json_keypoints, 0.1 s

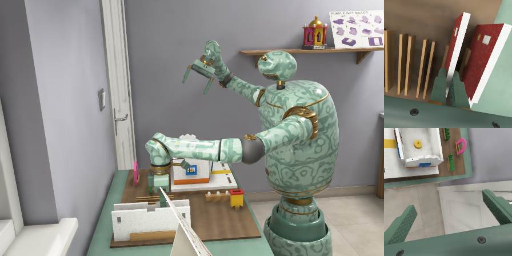R 467 -242 1201, 47 29 -83, 86 8 51, 110. L 633 400 905, -1 0 -100, 0 100 0, 8. Base. Camera 592 1470 1479, -6 -96 -28, -100 7 -3
{"right": {"points": [411.0, -277.3, 1300.7, 411.1, -246.9, 1167.7, 522.7, -237.1, 1233.5]}, "left": {"points": [633.2, 400.6, 1024.6, 632.5, 413.9, 904.5, 632.6, 386.4, 904.6]}, "base": [0.0, 0.0, 0.000]}

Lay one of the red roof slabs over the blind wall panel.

{"left": {"points": [632.9, 401.5, 1043.7, 632.3, 414.5, 923.6, 632.4, 387.3, 923.7]}, "base": [0.1, 0.0, 0.000]}
